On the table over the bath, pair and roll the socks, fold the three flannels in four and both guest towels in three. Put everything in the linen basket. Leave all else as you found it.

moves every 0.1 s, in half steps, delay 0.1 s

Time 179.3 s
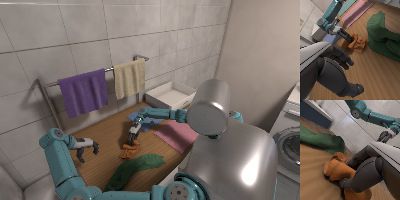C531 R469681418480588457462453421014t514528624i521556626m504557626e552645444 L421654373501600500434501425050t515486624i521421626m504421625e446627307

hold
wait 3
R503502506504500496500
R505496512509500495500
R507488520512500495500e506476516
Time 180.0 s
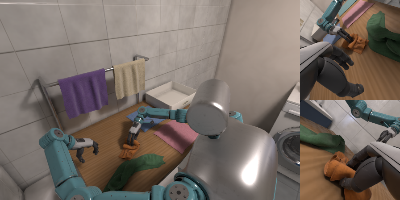C531 R469680419481590460461455419013t514528625i521556626m504557626e553644445 L421654373501600500434501425050t515486624i521421626m504421625e446627307

R510482526516500494500i499492498
R511482530520498490500
R512486532523498487500t502511498m501495498
R511488533526498487500i500492497
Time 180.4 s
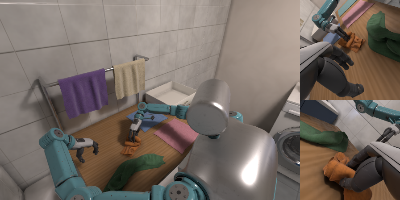C531 R472677426488595473459470414013t514528625i521555626m504556626e553637448 L421654373501600500434501425050t515486624i521421626m504421625e446627307

R511490533528496489500m500495498
R508490527528496489500t501512497i499492497
R506490519529498487500m500495498
R504490507531498486500
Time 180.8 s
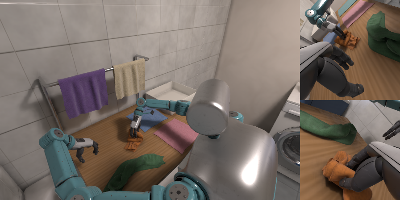C531 R474675433497600493460492409012t514528625i521554626m504555626e551630449 L421654373501600500434501425050t515486624i521421626m504421625e446627307

R499492499529496487500
R495492488529496487500
R494492484529496487500
R494492481530496489500
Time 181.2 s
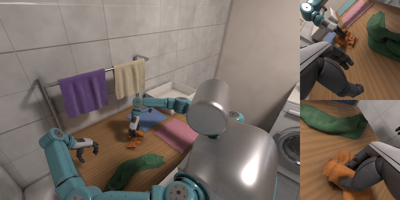C531 R474673432506599514462516409012t514528625i521554626m504555626e547624445 L421654373501600500434501425050t515486624i521421626m504421625e446627307

R493492480530496489500e475466475
R493494477529496487500
R491496475529498487500
R490502471529496490500
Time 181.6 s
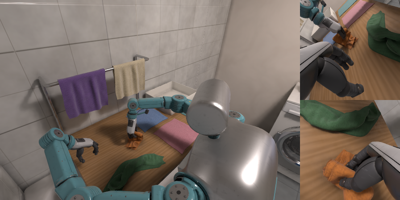C531 R472672428514592536467539414011t514528625i521554626m504555626e540618439 L421654373501600500434501425050t515486624i521421626m504421625e446627307

R490504468529496490500
R489506464530496489500
R487508461529494490500
R488512463519496494500
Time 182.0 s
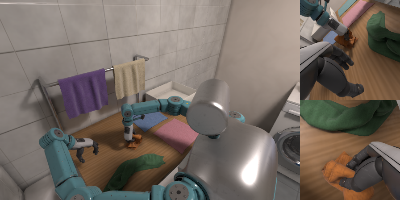C531 R470673421519581555474559423011t514528625i521554626m504554626e533616428 L421654373501600500434501425050t515486624i521421626m504421625e446627307

R492512470
R493512480501500499500
R495508486
R498504491
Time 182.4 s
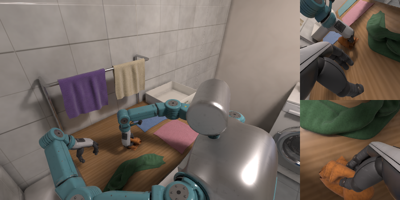C531 R469675417520579558475562425011t514528625i521554626m504554626e530617422 L421654373501600500434501425050t515486624i521421626m504421625e446627307

hold
hold
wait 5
R499500499494500503500t502511498i500494498m500497499
R500500497488500505500t501503499i500504500m500506500
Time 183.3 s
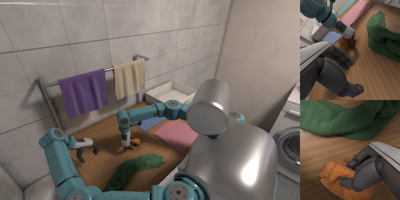C531 R468675416520579558475561425011t514528625i521554626m504554626e531617423 L421654373501600500434501425050t515486624i521421626m504421625e446627307

R500498497486500505500t501494499i500517500m500516500
R499498496486502505500t501489499i500520499m500516499
R497498497486502505500t501488500i500519499m500516500
R497498497484500506500t500493500i500509500m500509500
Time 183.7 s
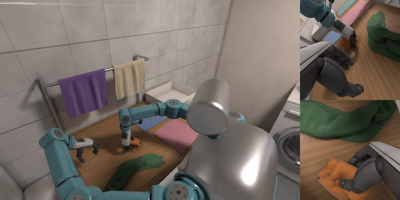C531 R468675415517585549472552419035t515521624i521571625m504570625e533618427 L421654373501600500434501425050t515486624i521421626m504421625e446627307

R499498496484500506500t500498500
R499498496486502505500
R499500496484502503500i500499500
R497500497484500503500e508502512
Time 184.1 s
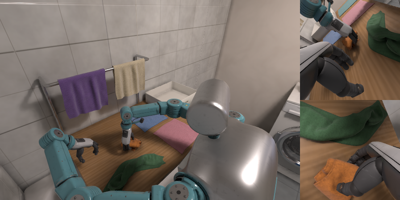C531 R468675414514591539470542414046t515517624i521577626m504577625e535620430 L421654373501600500434501425050t515486624i521421626m504421625e446627307

R499500499486500505500
R499498499487500506500
hold
R500500500497500500500
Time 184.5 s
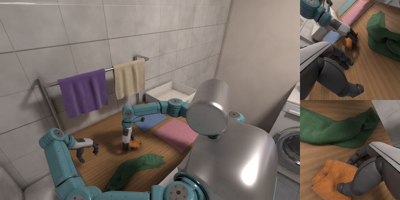C531 R467675413510595530468531410045t515517624i521577626m504577625e536621433 L421654373501600500434501425050t515486624i521421626m504421625e446627307

hold
hold
R500488500494502503500t500497500i500503500m500502500
R500474500490502504500t500492500i500508500m500508500
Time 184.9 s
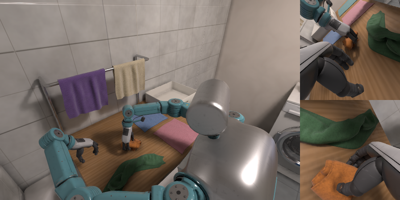C531 R467675413511595529468531410045t515517624i521577626m504577625e536621433 L421654373501600500434501425050t515486624i521421626m504421625e446627307

R501462504484504506500t500488500i500512500m500512500
R503454506478506509500
R505454514475510509500
R510460526477512510500
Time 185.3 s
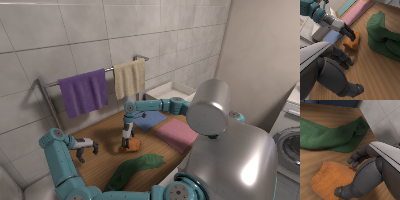C531 R467666413506599515463517408068t515505624i521589626m504589626e540620439 L421654373501600500434501425050t515486624i521421626m504421625e446627307

R513470539478514509500
R517480549481514509500
R520490555485518508500e544510544
R521498554488520505500e547508541
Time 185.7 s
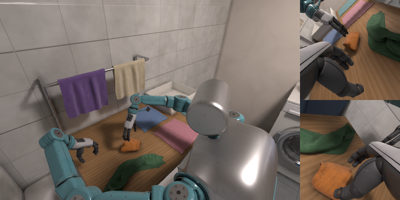C531 R470660421500600500453500412070t515504624i521589626m504589625e550622448 L421654373501600500434501425050t515486624i521421626m504421625e446627307

R517504549491518505500
R515506543493514504500
R512506532494512503500
R509504522496508501500
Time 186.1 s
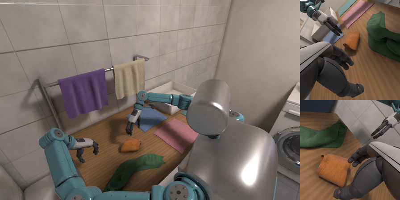C531 R474661431496600494443493418070t515504624i521589626m504589625e557624454 L421654373501600500434501425050t515486624i521421626m504421625e446627307

R504502510499504501500
hold
hold
hold
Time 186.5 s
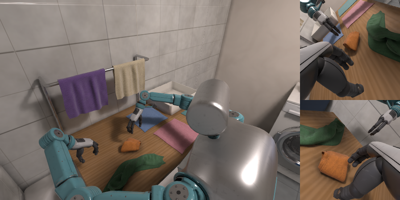C531 R475661433495600493440491420070t515504624i521589626m504589625e559625455 L421654373501600500434501425050t515486624i521421626m504421625e446627307

R514498495500506500500t500507500i500496500m500494500 L503498495500502500500
R531496486500512500500t500512500i500490500m500489500 L509494489499504501500
R547496477501520499500t500506500i500489500m500489500 L514492482499506501500
R557496471503526497500t500504500i500496500m500495500e569492535 L515490478500506500500
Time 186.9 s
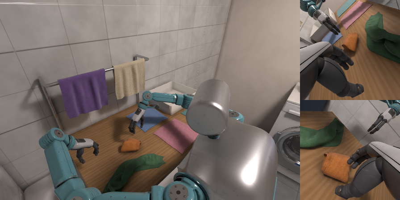C531 R480661431495600494434492426052t515513624i521580626m504580626e566626459 L422653371500600500432500427050t515486624i521421626m504421625e446628305

R564496464501528499500t500499500e572486532 L517492474500508500500
R566496457501530499500t500504500i500498500m500499500 L519492473500508500500
R564498451500530497500t500501500 L519494473500508500500
R561500448500530497500t500501500i500498500m500498500 L516498473500508500500
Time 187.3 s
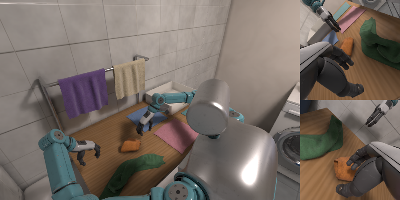C531 R494660422495600497419494442048t515515624i521578626m504578626e580623465 L426651365499600500428500431050t515486624i521421626m504421625e446628299

R555506445499530496500t500506499i500496499m500498499 L513500472499508499500
R551512443500530494500t500502500i500499500m501500500 L513500472499506499500
R547518442500528494500i500501500m500501500 L513500472500506500500
R542522439502526496500 L511500474500506500500
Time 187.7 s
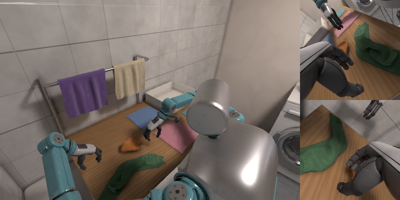C531 R505662410497600499408497461044t515517624i521577625m504577625e585622466 L429651359499600500425499434050t515486624i521421626m504421625e447630294

R534522442502524496500t500499500i500501500 L508500476500506500500
R528520451500522497500e469504493 L505500479500506500500e501494480
R520518463500516497500 L504500483
R513512472500510497500 L503500489499502499500
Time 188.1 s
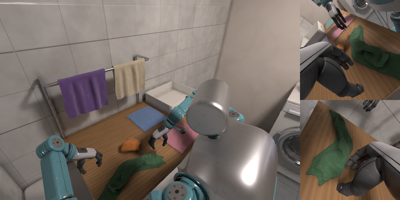C531 R511667399499600500403499476046t515516624i521577625m504577625e579623464 L431651355499600500422499437050t515486624i521421626m504421625e447629290

R506506486499506499500
hold
R500500500
hold
Rt500499500i500501500m500501500
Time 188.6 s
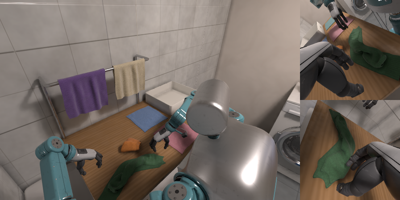C531 R512667397500600500402500478046t515516624i521577625m504577625e577624464 L431651354500600499422499438050t515486624i521421626m504421625e447629289

R497506494
R494512487500500503500
R490520480500500506500
R489528475498500507500
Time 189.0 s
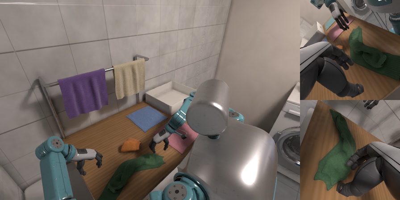C531 R511670395498600500402498478048t515516624i521578625m504578625e575626463 L431651354500600499422499438050t515486624i521421626m504421625e447629289

R488536478498500507500
R488538481498500507500
R491540487
R493540490
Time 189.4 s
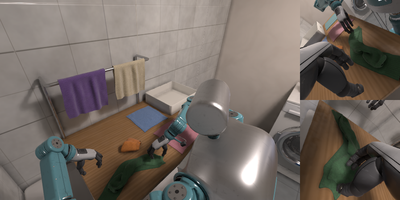C531 R508678391494600499403493478048t515516624i521578625m504578625e573634460 L431651354500600499422499438050t515486624i521421626m504421625e447629289

R497532494
R499520499
hold
hold
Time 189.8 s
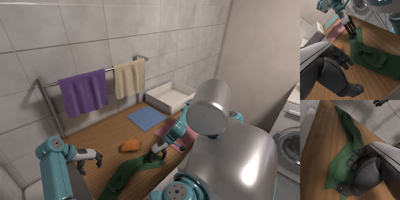C531 R508682390494600498403493478048t515515624i521578625m504578625e572637460 L431651354500600499422499438050t515486624i521421626m504421625e447629289

hold
R497502500t500505500i500495500m500495500
R494502500
R493502498t500505500i500495500m500495500
R493502498t500504500i500495500m500495500
R494502500t500504500i500495500m500495500
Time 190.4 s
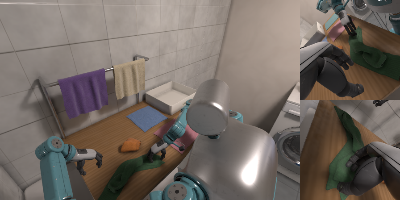C531 R507682390494600499403494478039t515519624i521573625m504573625e571637459 L431651354500600499422499438050t515486624i521421626m504421625e447629289

R494502500t500504500i500495500m500495500
R493502498t500504500i500494500m500495500
R493502498t500504500i500494500m500495500
R496502498t500504500i500494500m500495500
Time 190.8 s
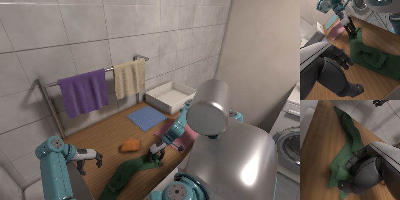C531 R505682389494600498403493478028t515523624i521566626m504567625e570637459 L431651354500600499422499438050t515486624i521421626m504421625e447629289

R496502498t500505500i500494500m500495500
R494502500t500505500i500494500m500495500
R493502498t500505500i500493500m500495500
R494502500t500505500i500493499m500495500
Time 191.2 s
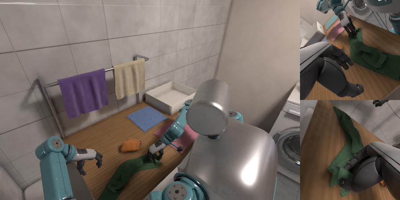C531 R504682389493600498403493478017t515529624i521560626m504560625e569637458 L431651354500600499422499438050t515486624i521421626m504421625e447629289

R496502498500500500500t500505500i500493499m500495500
R496502498t500505500i500493499m500495500
R494502500t500505500m500495500
R494502500t500506500i500494499m500495500e496494498
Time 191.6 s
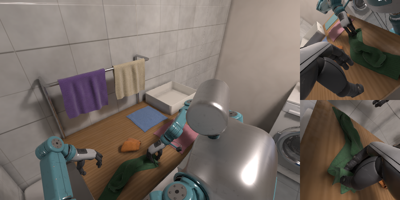C531 R503682389493600498403493478005t516533625i521553626m504554625e569637458 L431651354500600499422499438050t515486624i521421626m504421625e447629289

R496504498t500507500i500495499m500495500e496494498
R496504498t500503499i500495499m500494500
Rt500509498m500497499
R500504500t500515496i499493497m501496498
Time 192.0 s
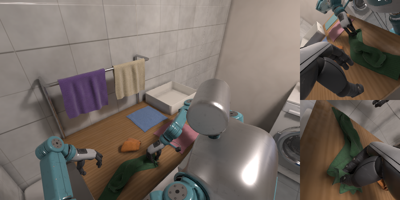C531 R502682389493600498403493478002t515532626i522550625m504550626e568636457 L431651354500600499422499438050t515486624i521421626m504421625e447629289

Rt501519495i499492497m501496498
Ri499491497m501495498
hold
L500500500
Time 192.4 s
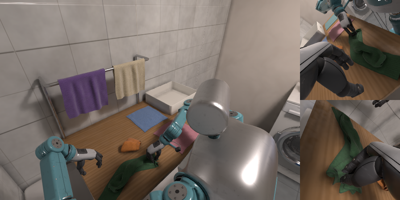C531 R502682389493600499403493478000t515535626i523549625m504550626e568636458 L431651354500600499422499438050t515486624i521421626m504421625e447629289

Rm500494497
R497498500500500494500t501517495
R494490500502500487500
R490482498504500480500i497491496
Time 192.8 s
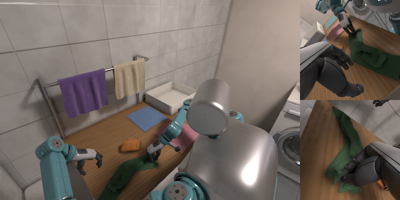C531 R501681389497600499402497478000t515536626i523550626m504550626e566635457 L431651354500600499422499438050t515486624i521421626m504421625e447629289

R486476496507500475500
R480476496507500472500i498490496
R476480494507500469500
R473484494508500466500
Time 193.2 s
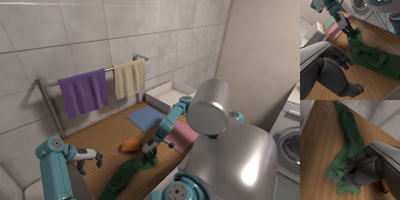C531 R498677388518598504404518479000t515536626i522550626m504550626e555627452 L431651354500600499422499438050t515486624i521421626m504421625e447629289

R472488493506500468500
R471494491506500473500
R469500493505500482500
R469506493502500490500
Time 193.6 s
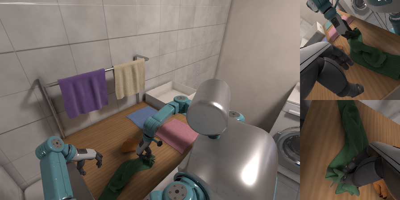C531 R493675387537593508410538480000t515536626i523550625m504550626e545623443 L431651354500600499422499438050t515486624i521421626m504421625e447629289

R469510493
R476512494500500508500
R482512495498500518500
R489512499496500520500
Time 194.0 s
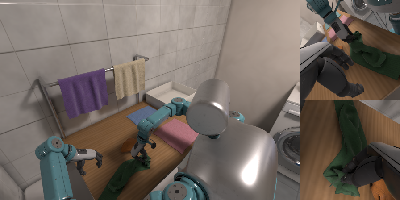C531 R487677385533594507408534480000t515536626i523550625m504550626e543624441 L431651354500600499422499438050t515486624i521421626m504421625e447629289

R493510498496500514500
R497506500498500507500
hold
R500500500
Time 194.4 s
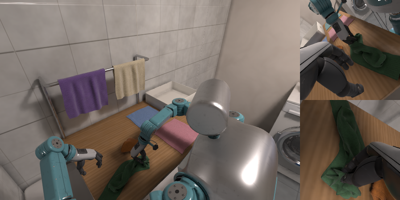C531 R486679385527596506406527479000t515536626i523550625m504550626e545626443 L431651354500600499422499438050t515486624i521421626m504421625e447629289

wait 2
R499502499500500506500e504496504
R497502500497500511500
R497502500496500517500
R494504500495500521500
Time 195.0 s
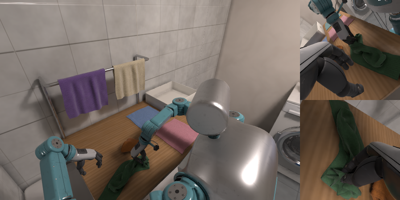C531 R486679385521598505405522479000t515536626i523550625m504550626e546626444 L431651354500600499422499438050t515486624i521421626m504421625e447629289

R494504500495500518500
R497504500497500511500
R499502499500500506500
hold
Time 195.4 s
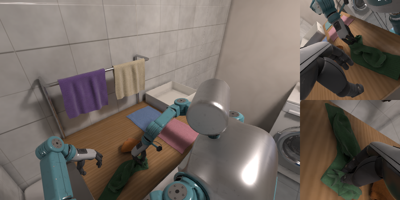C531 R484680385511599502403511478000t515536626i523550626m504550626e549629446 L431651354500600499422499438050t515486624i521421626m504421625e447629289

hold
R497500500498500504500
R493500498498500507500t501509497i498498499m500501499
R490500498497500508500t500496499i499512501m500513500
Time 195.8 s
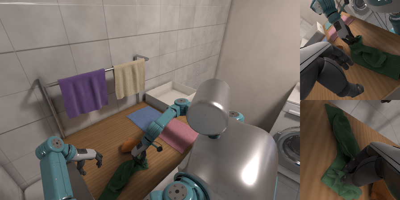C531 R484680385508600502403508478000t515536626i523550626m504550626e549629447 L431651354500600499422499438050t515486624i521421626m504421625e447629289

R490500498498500510500t500487499i499520500m500518500
R492500500498500510500t500484499i499521500m500515499
R490500498498500510500t500486499i499513499m500511499
R490500498498500510500t501490499i500504499m500506500
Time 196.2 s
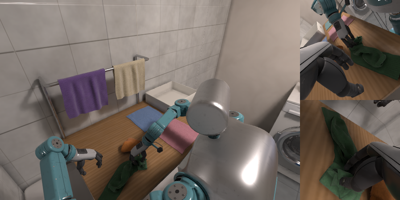C531 R481680384501600500402501478030t515524624i521570626m504567625e550631447 L431651354500600499422499438050t515486624i521421626m504421625e447629289

R492500497498500510500t500498500
R492500497497500508500t500502500
R490500498497500508500
R490500498498500510500
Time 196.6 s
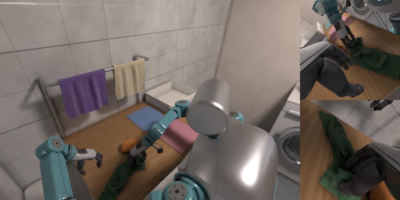C531 R479679383495600498403495478036t515520624i521571625m504571625e551633447 L431651354500600499422499438050t515486624i521421626m504421625e447629289

R492500500500500508500
R494500500500500506500
hold
R500500500
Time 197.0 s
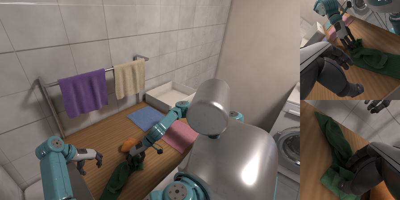C531 R478679383490599498403489478035t515521624i521572625m504572625e552634448 L431651354500600499422499438050t515486624i521421626m504421625e447629289

hold
R500498500t500497501i500504501m500504500
R500490500t500493501i500508501m500508500
R500476500i500507500
R503464500t500496500e496472504
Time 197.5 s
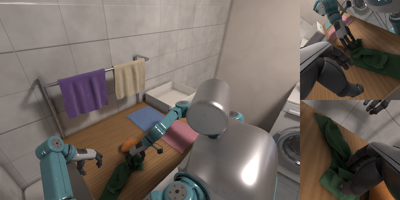C531 R478677383489599498403489478047t515516625i521578626m504578625e552633448 L431651354500600499422499438050t515486624i521421626m504421625e447629289

R504456502
R517456504500500503500
R529462506498500507500
R541474509498500507500
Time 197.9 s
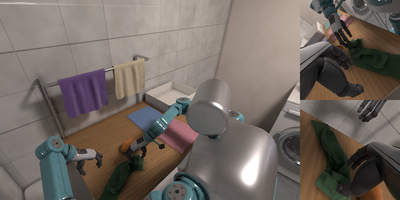C531 R481668384487599497403487478050t515515625i521579625m504579625e554628451 L431651354500600499422500438050t515486624i521421626m504421625e447629289

R549484513498500507500
R552494513498500510500
R553502511497500511500
R549510510497500511500
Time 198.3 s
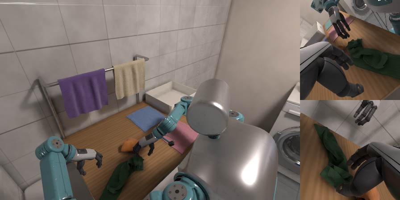C531 R492666386480598496405479479050t515515625i521579625m504579625e563630457 L431651354500600499422500438050t515486624i521421626m504421625e447629289

R541516509497500511500
R529516506498500507500
R520512504498500504500
R510506502e511500506
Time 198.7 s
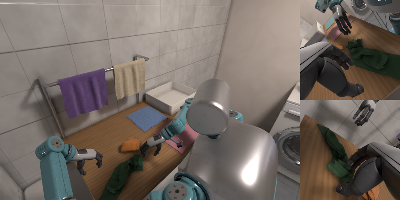C531 R498669388474596494406473479050t515515625i521579625m504579625e571635459 L431651354500600499422500438050t515486624i521421626m504421625e447629289

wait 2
R500500500500500500500
hold
R497502500
R490502498501498501500
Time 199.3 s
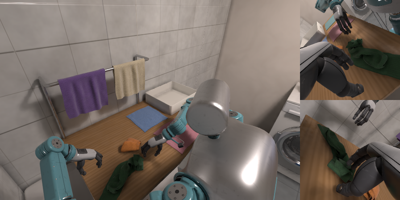C531 R499669388473596494406472479050t515515625i521579625m504579625e571635460 L431651354500600499422499438050t515486624i521421626m504421625e447629289

R483502496500498503500
R475504496498496504500
R468506497498496507500
R465512497498496507500
